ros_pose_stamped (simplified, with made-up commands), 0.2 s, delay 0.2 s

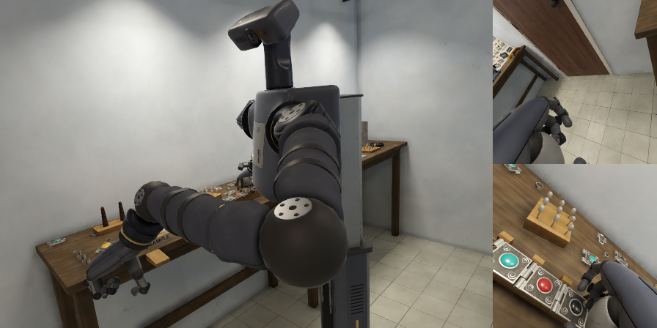R 54 -666 35, -1 -2 -100, 53 -85 1, 28, tips 16 17 107, 17 77 107, 7 44 66, -10 41 57, -22 41 52. L 470 230 152, 0 0 -100, -98 20 0, 29, tips 16 -17 107, 17 -77 108, 6 -44 74, -10 -40 66, -22 -39 59. Base. Camera 306 827 521, -17 -96 -22, -98 20 -9
right_pose: {position: {x: 0.0544, y: -0.6659, z: 0.0352}, orientation: {x: 0.961, y: 0.275, z: -0.007, w: 0.006}}
right_gripper: {position: 0.0283}
right_thumb: {thumb_x: 0.0162, thumb_y: 0.0169, thumb_z: 0.1066}
right_index: {index_x: 0.0166, index_y: 0.0766, index_z: 0.1074}
right_middle: {middle_x: 0.0065, middle_y: 0.0438, middle_z: 0.0655}
right_ring: {ring_x: -0.0096, ring_y: 0.0412, ring_z: 0.0575}
right_little: {little_x: -0.0220, little_y: 0.0409, little_z: 0.0524}
left_pose: {position: {x: 0.4703, y: 0.2299, z: 0.1520}, orientation: {x: -0.634, y: 0.774, z: 0.001, w: 0.000}}
left_gripper: {position: 0.0285}
left_thumb: {thumb_x: 0.0160, thumb_y: -0.0168, thumb_z: 0.1066}
left_index: {index_x: 0.0166, index_y: -0.0769, index_z: 0.1076}
left_middle: {middle_x: 0.0062, middle_y: -0.0437, middle_z: 0.0740}
left_ring: {ring_x: -0.0100, ring_y: -0.0401, ring_z: 0.0660}
left_little: {little_x: -0.0215, little_y: -0.0394, little_z: 0.0591}
base: {forward: 0.0000, left: 0.0000, turn_left: 0.000}

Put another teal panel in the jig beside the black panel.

right_pose: {position: {x: 0.0507, y: -0.6254, z: 0.0897}, orientation: {x: 0.961, y: 0.275, z: -0.008, w: 0.007}}
right_gripper: {position: 0.0282}
right_thumb: {thumb_x: 0.0164, thumb_y: 0.0167, thumb_z: 0.1065}
right_index: {index_x: 0.0166, index_y: 0.0763, index_z: 0.1073}
right_middle: {middle_x: 0.0065, middle_y: 0.0434, middle_z: 0.0733}
right_ring: {ring_x: -0.0097, ring_y: 0.0405, ring_z: 0.0634}
right_little: {little_x: -0.0210, little_y: 0.0387, little_z: 0.0571}
left_pose: {position: {x: 0.4702, y: 0.2302, z: 0.1520}, orientation: {x: -0.634, y: 0.774, z: 0.001, w: 0.000}}
left_gripper: {position: 0.0282}
left_thumb: {thumb_x: 0.0157, thumb_y: -0.0168, thumb_z: 0.1066}
left_index: {index_x: 0.0165, index_y: -0.0762, index_z: 0.1076}
left_middle: {middle_x: 0.0062, middle_y: -0.0436, middle_z: 0.0733}
left_ring: {ring_x: -0.0100, ring_y: -0.0401, ring_z: 0.0658}
left_little: {little_x: -0.0209, little_y: -0.0395, little_z: 0.0586}
